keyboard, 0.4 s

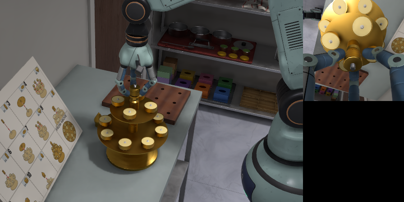R -9 656 1004, 0 100 0, -92 0 39, 33, tips 0 -24 146, 22 13 146, -20 13 146. Base. Camera 901, 3 57 82, 100 -6 0

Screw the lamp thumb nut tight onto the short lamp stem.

> q50 z2 thumb 0 -1 0 middle -1 0 0
